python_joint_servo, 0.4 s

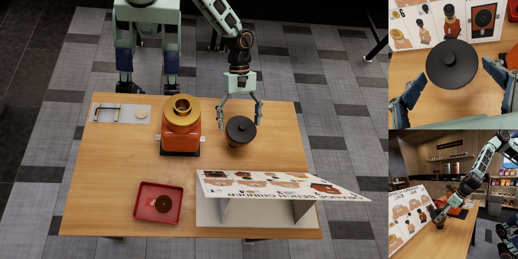R joints -16 51 39 96 -101 43 106, 595 397 114, 66 13 -74, 19 -98 0, 120. Torso joints 316. Base. Camera 1004 183 850, -46 6 -89, -1 100 8
arm.servo_j([-0.278, 0.889, 0.678, 1.682, -1.768, 0.752, 1.856])
arm.gripper.move(0.120)
torso.move(0.316)
base.move(0.000, 0.000, 0.000)

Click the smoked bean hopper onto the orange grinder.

arm.servo_j([-0.299, 0.980, 0.639, 1.597, -1.820, 0.727, 1.862])
